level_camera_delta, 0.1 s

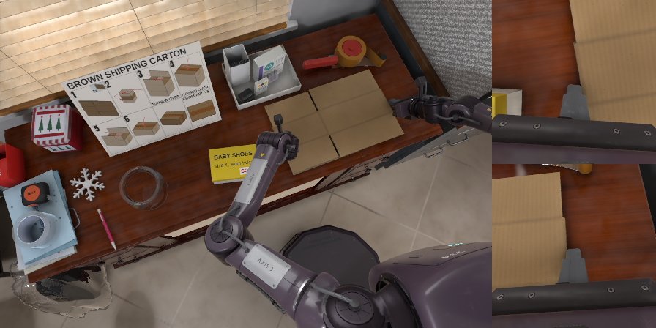R 545 1045 533, -21 81 55, 94 0 35, 0. L 112 1049 363, -3 94 34, 99 0 10, 0. Base. Camera 1065, 0 96 27, 100 0 0

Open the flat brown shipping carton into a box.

R492497496500500500501 L508501502500500500501 B500500500
